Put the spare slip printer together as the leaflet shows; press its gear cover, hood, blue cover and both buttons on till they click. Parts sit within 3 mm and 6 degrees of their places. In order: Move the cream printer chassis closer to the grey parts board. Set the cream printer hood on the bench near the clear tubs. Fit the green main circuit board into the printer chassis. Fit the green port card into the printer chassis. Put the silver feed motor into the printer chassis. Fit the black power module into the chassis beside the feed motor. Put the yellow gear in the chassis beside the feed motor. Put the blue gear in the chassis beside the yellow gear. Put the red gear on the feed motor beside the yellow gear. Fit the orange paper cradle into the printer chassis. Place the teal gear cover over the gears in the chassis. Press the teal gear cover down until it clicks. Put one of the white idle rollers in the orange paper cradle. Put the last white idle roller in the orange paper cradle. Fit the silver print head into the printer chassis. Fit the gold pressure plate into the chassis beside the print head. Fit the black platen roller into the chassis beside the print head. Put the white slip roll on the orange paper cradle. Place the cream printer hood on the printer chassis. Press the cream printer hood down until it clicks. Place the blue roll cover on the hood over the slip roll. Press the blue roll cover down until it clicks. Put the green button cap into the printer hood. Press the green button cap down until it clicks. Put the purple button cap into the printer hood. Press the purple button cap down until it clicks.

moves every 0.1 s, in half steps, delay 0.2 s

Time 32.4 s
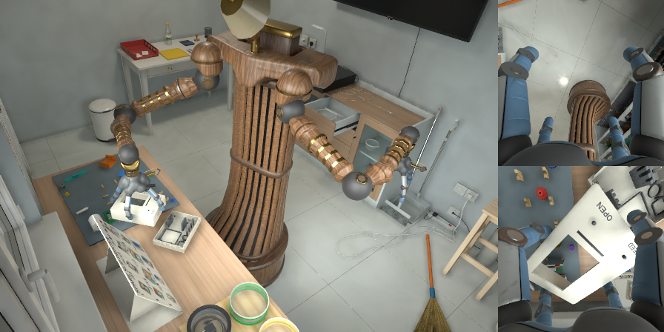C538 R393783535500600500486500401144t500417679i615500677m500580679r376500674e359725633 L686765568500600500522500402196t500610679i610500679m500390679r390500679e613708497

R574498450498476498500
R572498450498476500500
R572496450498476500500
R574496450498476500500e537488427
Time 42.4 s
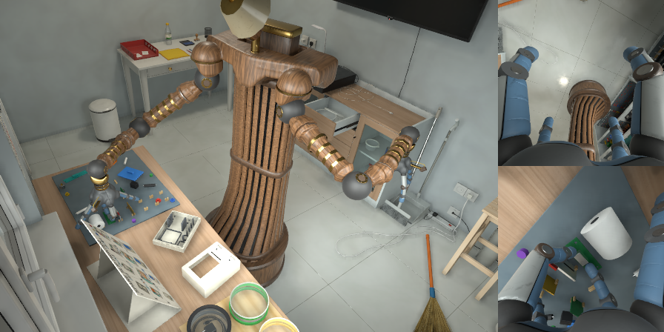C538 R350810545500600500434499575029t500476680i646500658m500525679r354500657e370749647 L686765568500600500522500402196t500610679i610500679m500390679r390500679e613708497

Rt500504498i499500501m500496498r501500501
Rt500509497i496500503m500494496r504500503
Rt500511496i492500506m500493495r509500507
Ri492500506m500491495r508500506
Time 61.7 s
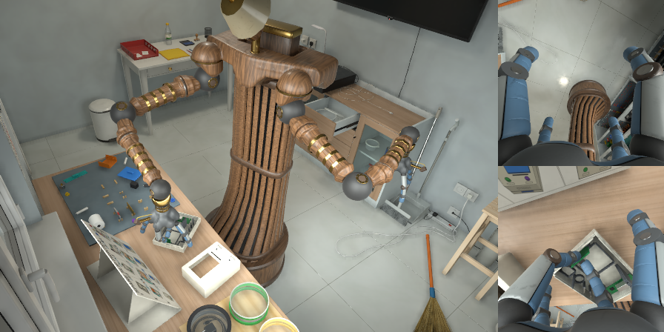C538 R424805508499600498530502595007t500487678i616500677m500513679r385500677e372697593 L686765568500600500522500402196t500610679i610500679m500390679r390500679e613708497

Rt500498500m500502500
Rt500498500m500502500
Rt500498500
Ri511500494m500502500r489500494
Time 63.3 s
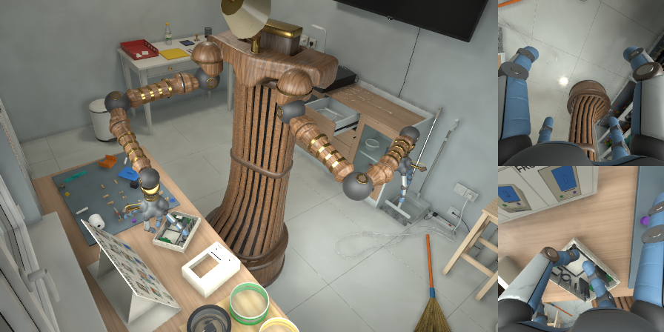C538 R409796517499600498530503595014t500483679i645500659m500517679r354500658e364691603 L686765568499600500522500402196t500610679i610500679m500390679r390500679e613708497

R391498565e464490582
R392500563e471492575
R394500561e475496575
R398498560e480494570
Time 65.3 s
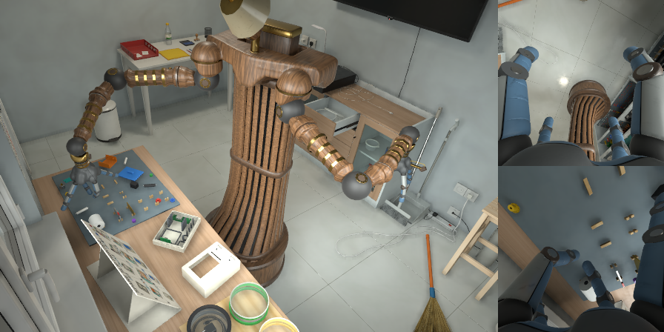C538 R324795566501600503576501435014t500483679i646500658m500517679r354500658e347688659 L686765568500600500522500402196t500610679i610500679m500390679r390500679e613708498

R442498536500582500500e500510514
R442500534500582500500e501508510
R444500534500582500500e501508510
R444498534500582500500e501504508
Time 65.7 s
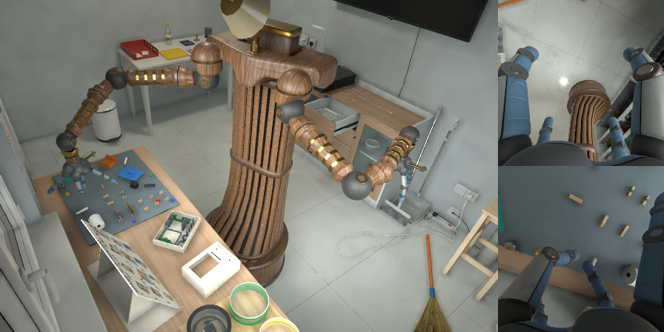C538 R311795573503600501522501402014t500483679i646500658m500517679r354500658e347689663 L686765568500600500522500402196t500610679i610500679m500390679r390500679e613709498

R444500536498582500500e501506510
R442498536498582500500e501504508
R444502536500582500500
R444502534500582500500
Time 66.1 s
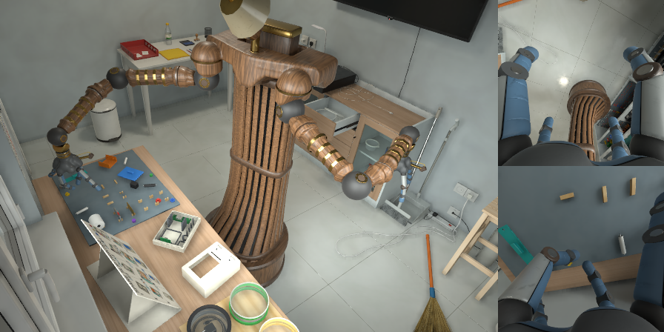C538 R299795581504600499458501409014t500483679i646500658m500517679r354500658e347690666 L686765568500600500522500402196t500610679i610500679m500390679r390500679e613708498

R442502534498582502500e500510502
R442502534498582502500e499504496
R444504534500580502500e501510494
R449510533500576502500e501514492
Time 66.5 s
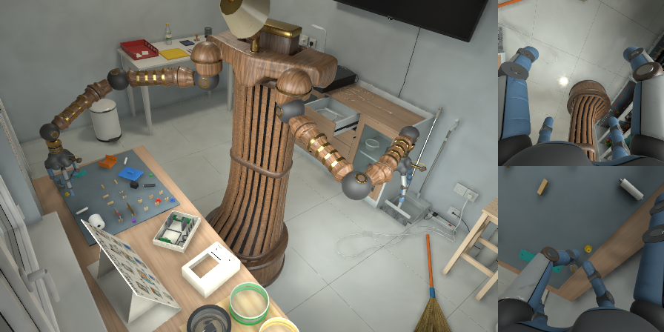C538 R286796588503600496412500453014t500483679i646500658m500517679r354500658e347692667 L686765568500600500522500402196t500610679i610500679m500390679r390500679e613709498

R456516528498568502500e500514488
R469520520500546502500
R484522512500524502500
R495514505500510502500
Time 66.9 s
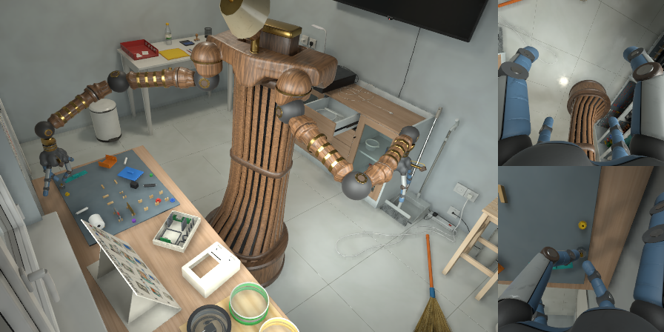C538 R274799595500600495400500507014t500483679i646500658m500517679r354500658e347694666 L686765568500600500522500402196t500610679i610500679m500390679r390500679e613709497

hold
hold
hold
hold
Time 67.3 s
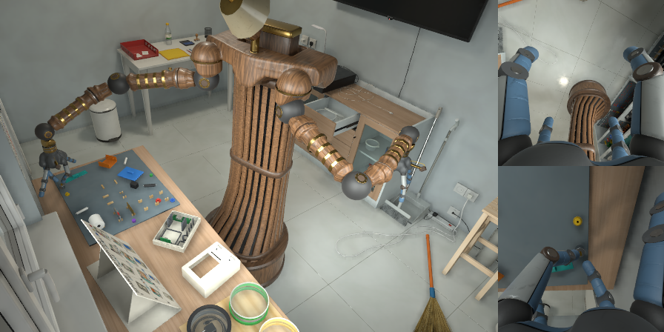C538 R273801596499600495401500514014t500483679i646500658m500517679r354500658e348696665 L686765568500600500522500402196t500610679i610500679m500390679r390500679e613709498

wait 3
R504512501
R504524501
R502524500
R500516502500500500500
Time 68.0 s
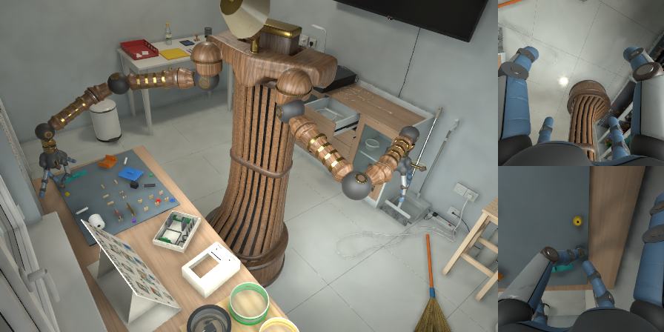C538 R273802596499600495401500514014t500483679i646500658m500517679r354500658e348697665 L686765568500600500522500402196t500610679i610500679m500390679r390500679e613709498

hold
hold
R502498500t500503500m500496499
Rt500505500m500494499
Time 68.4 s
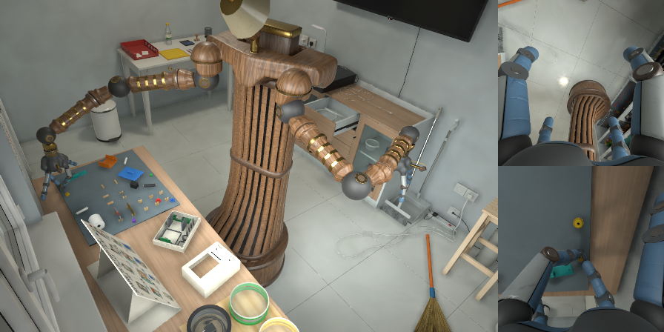C538 R273807596499600495401500514014t500483679i646500658m500517679r354500658e348700664 L686765568500600500522500402196t500610679i610500679m500390679r390500679e613709498

Rt500505500m500494500
Rt500505500m500495500
Rt500503498m500495497
Rt500510493i497500503m500485490r503500503
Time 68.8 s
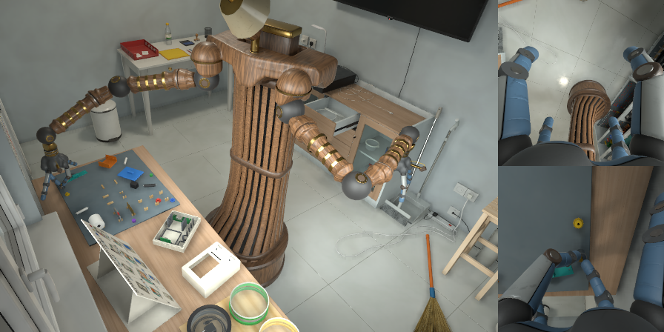C538 R273806595499600495401500514007t500487679i646500658m500513680r354500658e348700664 L686765568500600500522500402196t500610679i610500679m500390679r390500679e613709498

Rt500516489i493500506m500476483r507500506
Rt500517489i491500508m500474482r509500508
Ri492500506r508500506
Ri491500506r508500506
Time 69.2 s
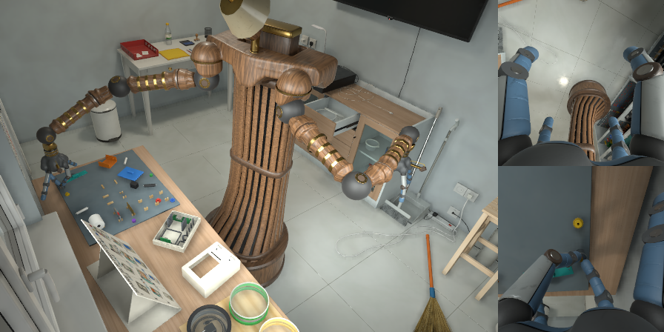C538 R273806595499600495401500514005t500488678i641500662m500513679r358500661e348700664 L686765568500600500522500402196t500610679i610500679m500390679r390500679e613709497

Ri494500505r507500505
Ri498500501
R502498502
Ri498500501r499500499
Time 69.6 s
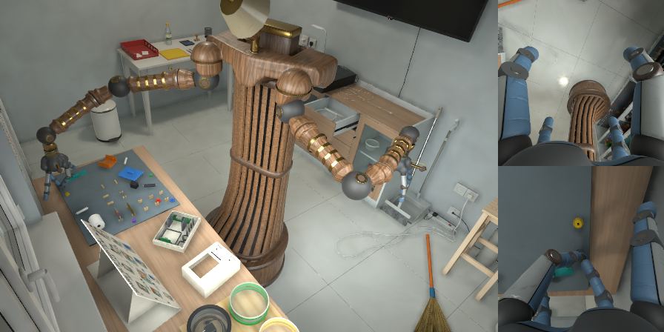C538 R273806595499600495401500514005t500488678i629500671m500513679r370500671e348700664 L686765568500600500522500402196t500610679i610500679m500390679r390500679e613709498

R500496502i495500503
R500488502
R502480502
R502474502i497500501
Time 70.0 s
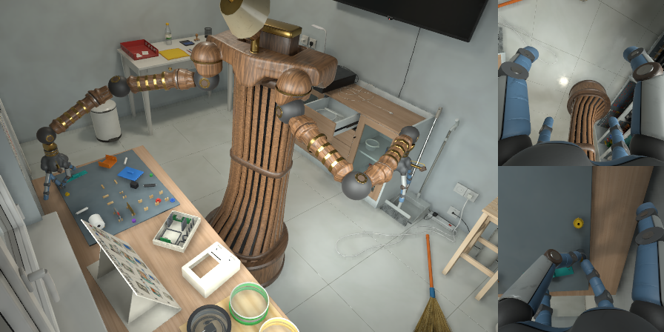C538 R274806595499600495401500514005t500488678i627500672m500513679r375500673e348700664 L686765568500600500522500402196t500610679i610500679m500390679r390500679e613709498

R500474502
R500484502i497500501e499490496
Ri495500502e499494492
R502498500
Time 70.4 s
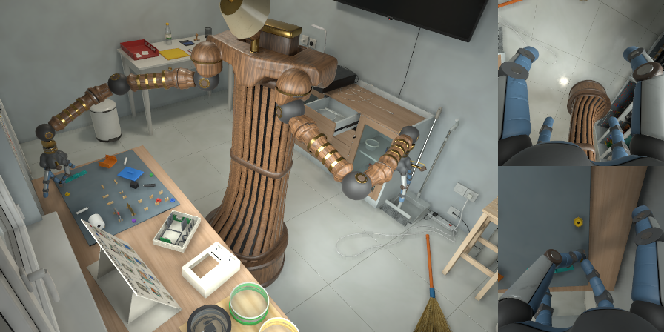C538 R273802595499600495401500514005t500488678i622500674m500513679r376500674e348697665 L686765568500600500522500402196t500610679i610500679m500390679r390500679e613709498

Ri495500502
hold
R502490502
R504482501
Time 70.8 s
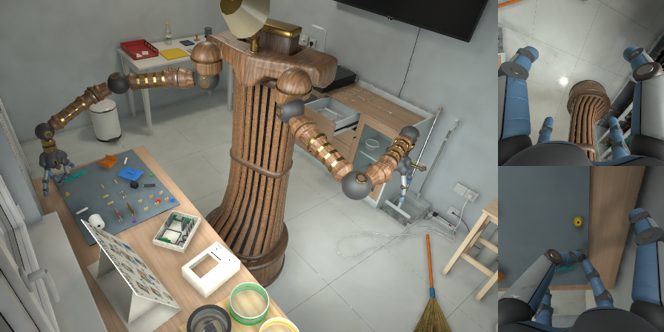C538 R273801595499600495401500514005t500488678i617500676m500513679r376500674e348696665 L686765568500600500522500402196t500610679i610500679m500390679r390500679e613708498

R513474496500498500500
R525470492
R541472484500496500500
R554478478500494500500e498476514
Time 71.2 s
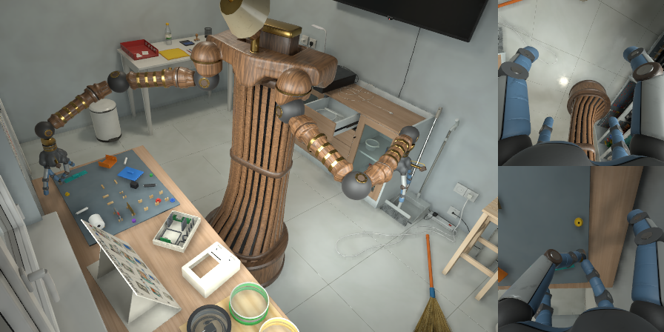C538 R275798595499600495401500513005t500488678i616500677m500513679r376500674e347694667 L686765568500600500522500402196t500610679i610500679m500390679r390500679e613708498

R562484475500494500500e498476512
R567488471500494498500e501480508
R567494471498492498500e499484504
R567496471498492500500
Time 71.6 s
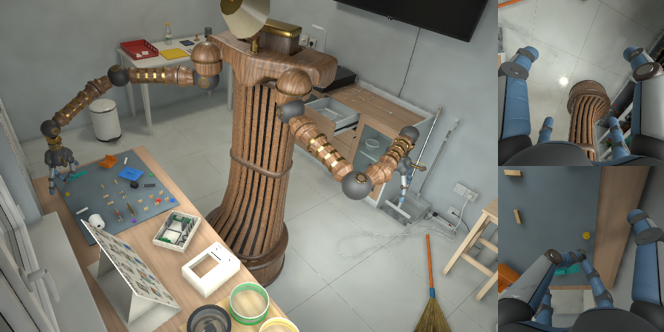C538 R286793590498600495400499510005t500488678i616500677m500513679r376500674e347688671 L686765568500600500522500402196t500610679i610500679m500390679r390500679e613709498

R571498472500492500500
R569496470500492498500
R569498472500494498500e499490490 Le496500497
R567498471500494500500e499486490
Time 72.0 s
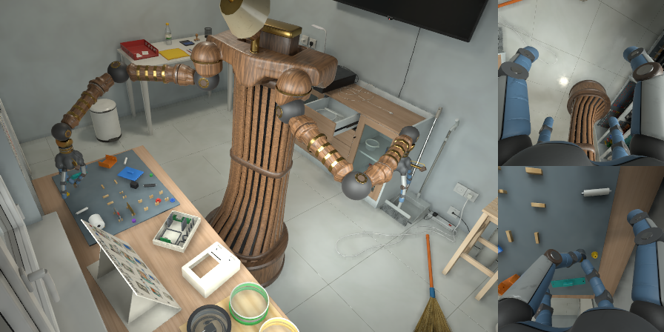C538 R303792582499600495400499503005t500488678i616500677m500513679r376500674e347684673 L686765568500600500522500402196t500610679i610500679m500390679r390500679e613709497

R567498471498492500500e498492488
R569500472498492498500e498498484
R569498472500494498500e499494480
R569498470500494498500e499498480
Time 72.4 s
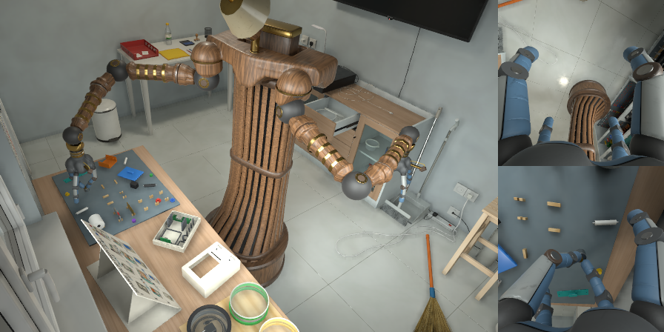C538 R316792576499600495400499498005t500488678i616500677m500513679r376500674e347682671 L686765568500600500522500402196t500610679i610500679m500390679r390500679e613709497

R569498470500492500500e499496478
R569498472500492500500e499498478
R569498472500492498500e500498476
R569500472498492498500e500496472
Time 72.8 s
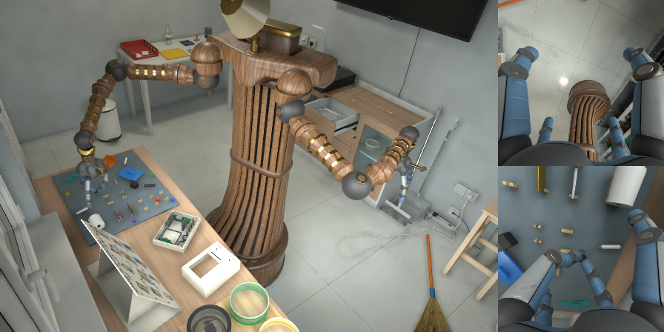C538 R333792568499600495400499492005t500488678i616500677m500513679r376500674e347680666 L686765568500600500522500402196t500610679i610500679m500390679r390500679e613709497

R567500471498494500500 Le496500497
R567498471500494500500
R567496471500492500500
R569502474500492498500
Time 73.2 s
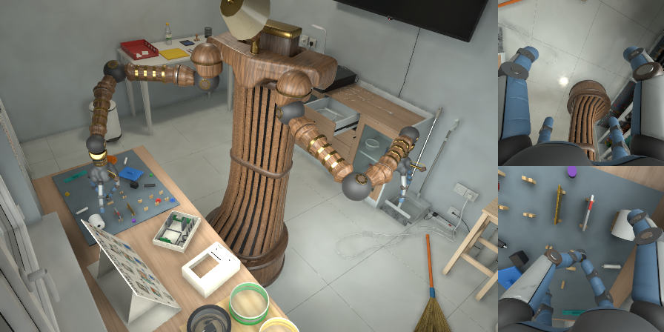C538 R347793562500600494401499487005t500488678i616500677m500513679r376500674e347679661 L686765568500600500522500402196t500610679i610500679m500390679r390500679e613709497

R567498471500494498500
R569498472500492500500
R569500472498492500500e504504456
R569500472498494500500e507502451
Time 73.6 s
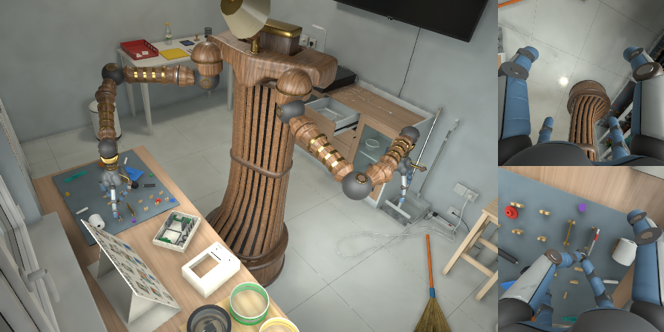C538 R362792555500600495402499482005t500488678i616500677m500513679r376500674e347680653 L686765568500600500522500402196t500610679i610500679m500390679r390500679e613708497

R567498471500494500500e507502453
R567498473500492500500e509506451
R567496473500492500500e509508451
R567500473500492498500e510512449
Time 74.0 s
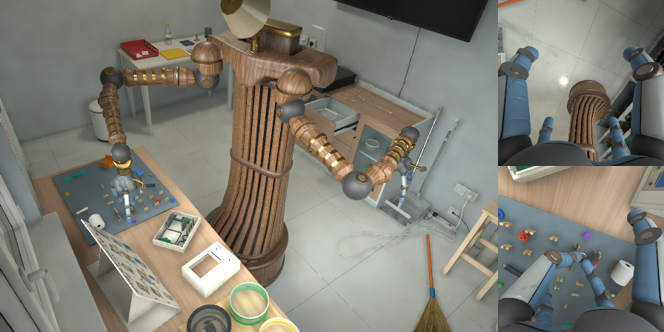C538 R378793548500600495403499477005t500488678i616500677m500513679r376500674e348680643 L686766568499600500522500402196t500610679i610500679m500390679r390500679e613708498

R567498471498492498500e514508447
R569498472498494500500e517506442
R569498472498494500500
R567498471498492500500
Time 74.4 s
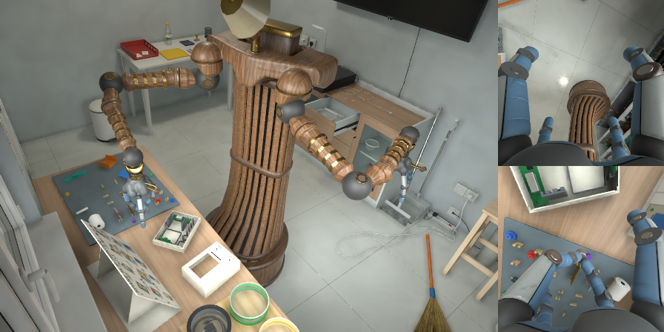C538 R393792541501600495404499471005t500488678i616500677m500513679r376500674e351682632 L686765568500600500522500402196t500610679i610500679m500390679r390500679e613708497

R567498471500492500500e523506441
R567500473500494500500
R567498473500494500500
R569498474498492500500e528508444
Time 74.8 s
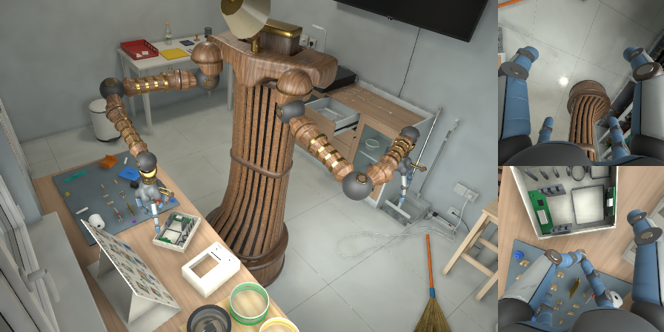C538 R408792534501600494406499466005t500488678i616500677m500513679r376500674e355683619 L686765568500600500522500402196t500610679i610500679m500390679r390500679e613708497

R569498472498492500500
R567498471498494500500
R567498471500492500500e537512443
R565498473500492500500e539506443
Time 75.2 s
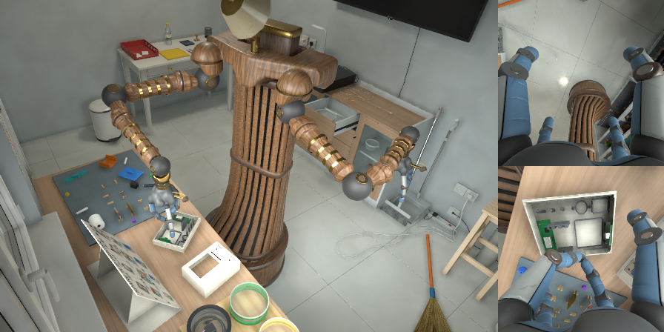C538 R425792526501600494408498460005t500488678i616500677m500513679r376500674e363686604 L686765568500600500522500402196t500610679i610500679m500390679r390500679e613708497

R558500476498494500500e536506451
R549504481498496500500
R534508487498496500500
R523514493
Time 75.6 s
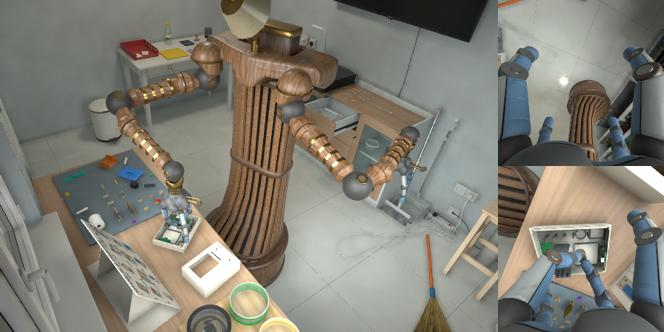C538 R438793520501600494410498456005t500488678i616500677m500513679r376500674e369687595 L686765568500600500522500402196t500610679i610500679m500390679r390500679e613709497

R510524497
R504528503
R499526504
R498518502e507506493
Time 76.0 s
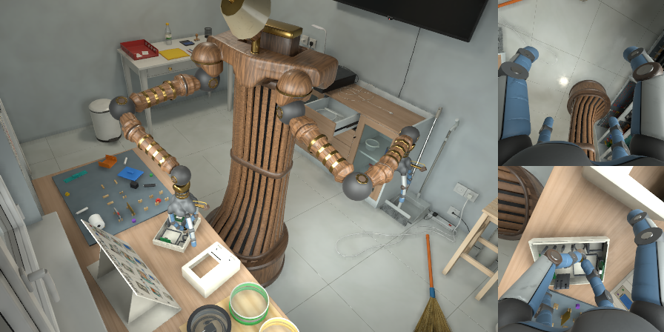C538 R443796517501600494411498454005t500488678i616500677m500513679r376500674e373690590 L686765568500600500522500402196t500610679i610500679m500390679r390500679e613709497

Re507500493
hold
hold
hold
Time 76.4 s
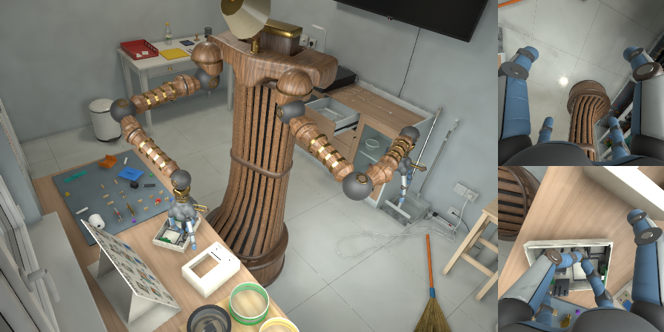C538 R443801517501600494411498454005t500488678i616500677m500513679r376500674e373692590 L686765568500600500522500402196t500610679i610500679m500390679r390500679e613708497

hold
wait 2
R499498504
hold
hold
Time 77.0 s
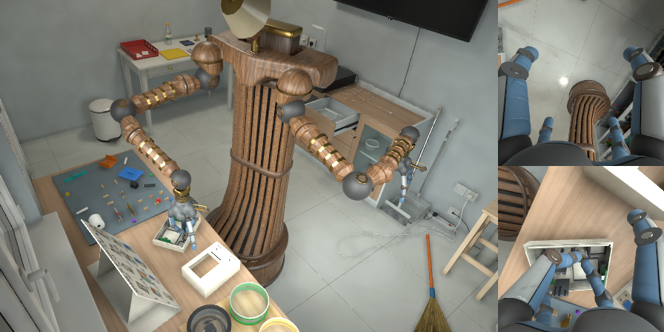C538 R443801517501600494411498454005t500488678i616500677m500513679r376500674e373692590 L686765568500600500522500402196t500610679i610500679m500390679r390500679e613708497

hold
R498500502
R498504502
R497508504500500502500
R499512504
R500514502
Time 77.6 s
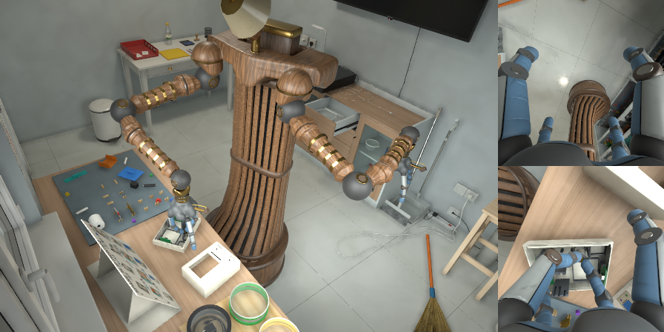C538 R443801517501600494411498454005t500488678i616500677m500513679r376500674e373693590 L686765568500600500522500402196t500610679i610500679m500390679r390500679e613708497

R500512502
R500508502
R500504502
hold
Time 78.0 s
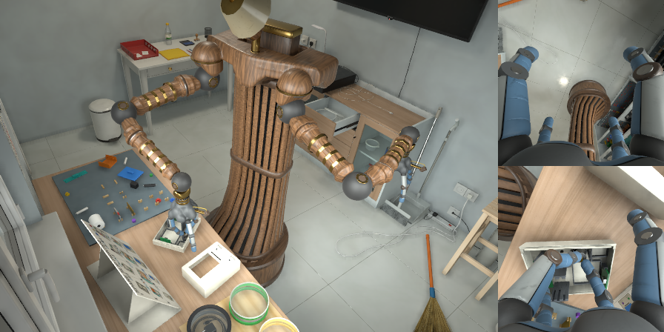C538 R443804518500600494411497454005t500488678i616500677m500513679r376500674e374695590 L686765568500600500522500402196t500610679i610500679m500390679r390500679e613708497

hold
R500500502
hold
Rt500512493i508500496m500480487
Rt500503498i517500491m500493495r487500491
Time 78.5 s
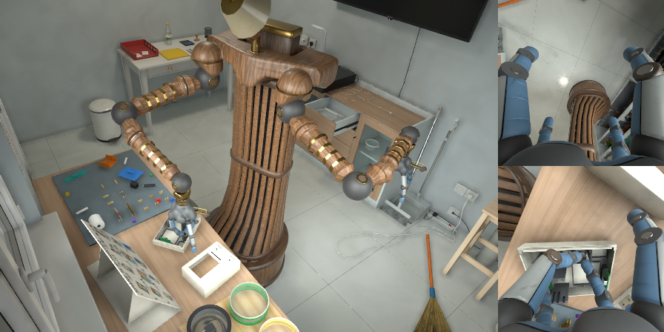C538 R443805517500600494411497454005t500488678i616500677m500513679r376500674e374695590 L686765568500600500522500402196t500610679i610500679m500390679r390500679e613708497

Rt500496500i523500486m500502499r479500484
Rt500495501i519500487m500503500r482500486
Ri514500489
R500496502t500498501i509500493r492500493
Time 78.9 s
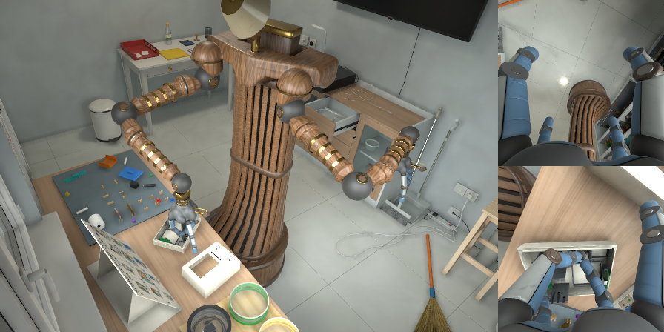C538 R443805517500600494411497454005t500487678i634500666m500512677r365500667e374695590 L686765568500600500522500402196t500610679i610500679m500390679r390500679e613708497

R500486502
R499476504500498498500r493500494
R490464513500496498500r493500494e491476507
R476456527502494500500t500498500m500503500r497500497e481464517
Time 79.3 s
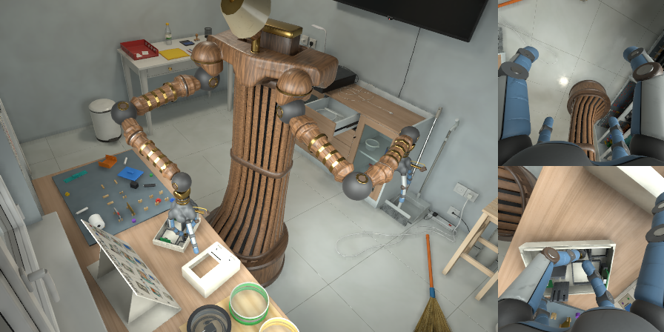C538 R443803517500600494411497454013t500483679i646500657m500516679r360500663e374695590 L686765568500600500522500402196t500610679i610500679m500390679r390500679e613708497

R454462552502488500500t500493500m500508500r495500496e463464543
R430476577504482501500t500490500m500511500e450468567
R416490591506478503500r498500498e446474581
R413496594506478503500e447474589
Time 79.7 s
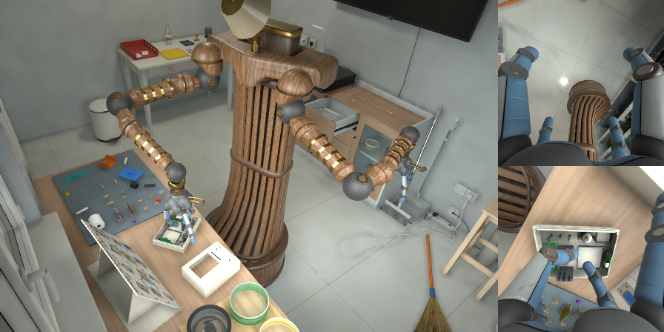C538 R436796526500600495415498447022t500479679i646500657m500520679r355500659e368688596 L686765568499600500522500402196t500610679i610500679m500390679r390500679e613708497

R413500594506478503500e452472592
R411498594506476503500e458470595
R411500594506476503500e464466596
R413500594506478503500e470464597
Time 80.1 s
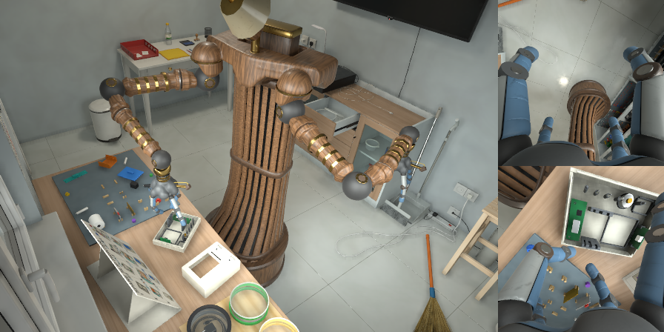C538 R414795549499600498427498431034t500473679i646500657m500527679r354500658e354679622 L686765568499600500522500402196t500610679i610500679m500390679r390500679e613708498

R413500596506478503500e478466594
R413500594506478503500e482462596
R411500594505478505500e488462593
R413498594503478505500e497460590
